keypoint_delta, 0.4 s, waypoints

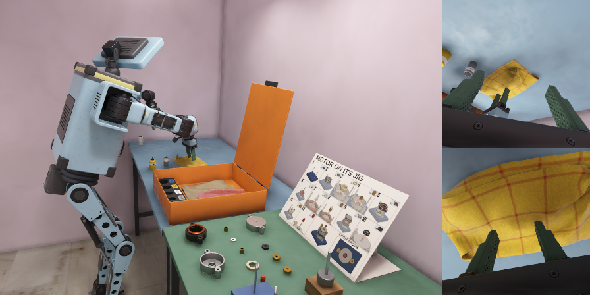R -156 598 1816, 15 98 8, -52 1 86, 53. L -382 448 1965, 35 91 -20, 50 -1 86, 90. Base. Camera 642, 1 28 96, 100 -5 0

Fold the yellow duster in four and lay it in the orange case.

R500505501500499501501499501 L497501502503498497502497498 B500500500
